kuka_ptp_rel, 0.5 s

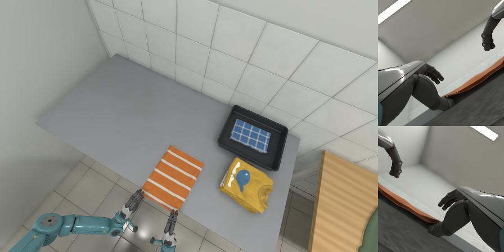R joints 64 23 -111 78 -85 -98 135, 575 -89 788, 98 21 5, -5 0 100, 55, tips 15 12 125, 21 82 125, 4 82 125. L joints 53 25 -93 77 -97 -88 135, 578 87 791, 98 -21 5, 5 -1 -100, 54, tips 15 -13 124, 21 -82 125, 4 -82 125. Torso joints 167. Base. Camera 555 -103 1692, 45 16 -88, 45 -89 7

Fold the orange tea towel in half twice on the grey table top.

R: PTP_REL {A1 0.46, A2 1.66, A3 0.81, A4 4.03, A5 0.61, A6 1.65, A7 -2.09}
R: GRIP(54.8)
L: PTP_REL {A1 0.23, A2 1.56, A3 0.36, A4 3.95, A5 1.35, A6 1.70, A7 -2.29}
L: GRIP(54.8)
